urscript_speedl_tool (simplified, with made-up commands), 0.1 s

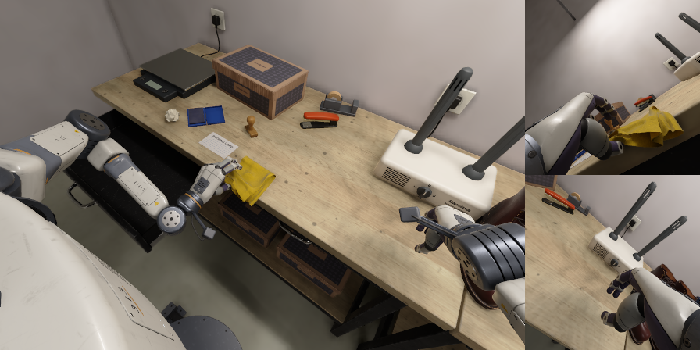R 361 478 228, 4 100 8, 55 -9 83, 34, tips 15 22 125, 24 71 125, 6 71 125, -10 40 66, -21 39 60. L -70 575 475, 53 50 69, -30 87 -40, 45, tips 15 -17 124, 24 -76 125, 6 -77 125, -10 -40 66, -22 -39 60. Base. Camera 1510, 2 77 64, 100 -3 0

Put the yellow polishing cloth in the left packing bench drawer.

right: speedl(in_tool([0.000, 0.000, 0.000, 0.00, 0.00, 0.00]), a=5)
right: rq_move(166)
right: set_thumb([0.000, 0.000, 0.000])
right: set_index([0.000, 0.000, 0.000])
right: set_middle([0.000, 0.000, 0.000])
right: set_ring([0.000, 0.000, 0.000])
right: set_little([0.000, 0.000, 0.000])
left: speedl(in_tool([0.007, 0.022, 0.000, 0.00, 0.00, 0.00]), a=5)
left: rq_move(156)
left: set_thumb([0.000, 0.000, 0.000])
left: set_index([0.000, 0.014, 0.000])
left: set_middle([0.000, 0.015, 0.000])
left: set_ring([0.000, 0.000, 0.000])
left: set_little([0.000, 0.000, 0.000])
set_base([0.000, 0.000, 0.00])
